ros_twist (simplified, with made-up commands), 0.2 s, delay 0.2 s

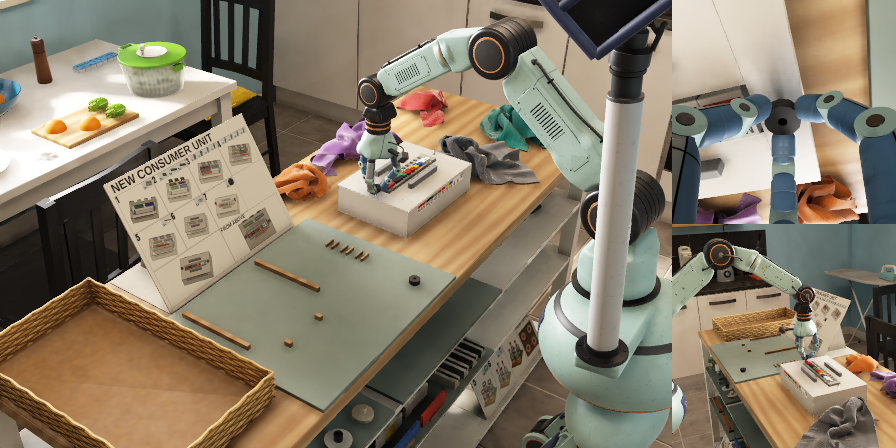R 575 -68 105, 1 0 -100, 72 70 0, 20, tips 0 -18 146, 15 8 146, -16 9 146. Base. Camera -331 1342 1074, 49 -68 -54, -81 -59 0

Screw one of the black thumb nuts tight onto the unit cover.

twist: {linear: {x: 0.000, y: 0.000, z: -0.012}, angular: {x: 0.00, y: 0.00, z: 0.00}}
gripper: {position: 0.005}
thumb: {thumb_x: 0.000, thumb_y: 0.000, thumb_z: 0.000}
index: {index_x: 0.000, index_y: 0.000, index_z: 0.000}
middle: {middle_x: 0.000, middle_y: 0.000, middle_z: 0.000}
cmd_vel: {linear: {x: 0.000, y: 0.000}, angular: {z: 0.00}}
